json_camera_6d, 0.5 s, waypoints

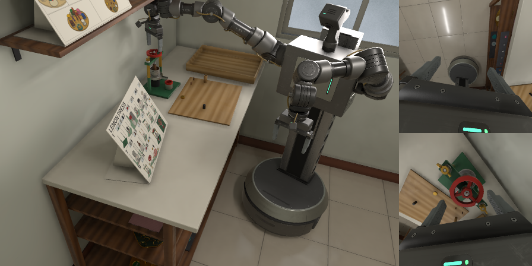R -249 -480 1778, -5 78 62, -64 -50 58, 96. L 340 37 1218, -5 78 62, -79 -41 46, 110. Base. Camera 1001, 5 -78 -62
{"right": {"position": [-0.249, -0.480, 1.778], "rotation": [-0.764, 0.367, -0.530, -0.643, -0.503, 0.577], "gripper": 0.096}, "left": {"position": [0.340, 0.037, 1.218], "rotation": [-0.613, 0.466, -0.639, -0.789, -0.413, 0.456], "gripper": 0.110}, "base": [0.000, 0.000, 0.000]}

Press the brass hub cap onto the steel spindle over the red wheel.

{"right": {"position": [-0.179, -0.439, 1.744], "rotation": [-0.764, 0.369, -0.530, -0.643, -0.503, 0.577], "gripper": 0.096}, "left": {"position": [0.340, 0.038, 1.218], "rotation": [-0.613, 0.466, -0.639, -0.789, -0.413, 0.455], "gripper": 0.110}, "base": [0.000, 0.000, -0.001]}
